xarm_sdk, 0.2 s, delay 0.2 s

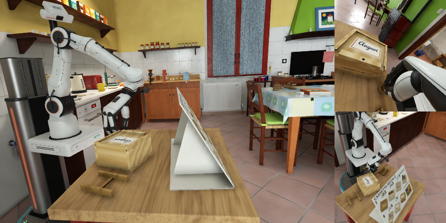R 455 -40 821, -1 1 -100, -45 -89 0, 4, tips 22 52 176, 33 76 178, 9 79 178, -14 58 85, -30 57 76. Base. Camera 989 -777 1122, -34 91 -23, 94 34 -6
arm.set_servo_cartesian([455.5, -39.7, 821.3, 179.9, 0.8, -26.5])
arm.set_gripper_position(27)
arm.move_thumb(21.8, 52.1, 176.0)
arm.move_index(33.4, 76.2, 178.2)
arm.move_middle(8.7, 79.2, 177.7)
arm.move_ring(-13.9, 57.5, 84.7)
arm.move_little(-30.1, 57.3, 76.2)
base.move(0.0, 0.0, 0.0)

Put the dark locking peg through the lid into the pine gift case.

arm.set_servo_cartesian([455.0, -40.3, 836.7, 179.9, 0.8, -26.5])
arm.set_gripper_position(0)
arm.move_thumb(22.6, 64.9, 171.9)
arm.move_index(31.7, 69.4, 175.8)
arm.move_middle(8.5, 72.5, 174.5)
arm.move_ring(-14.3, 59.3, 80.7)
arm.move_little(-30.3, 58.5, 72.6)
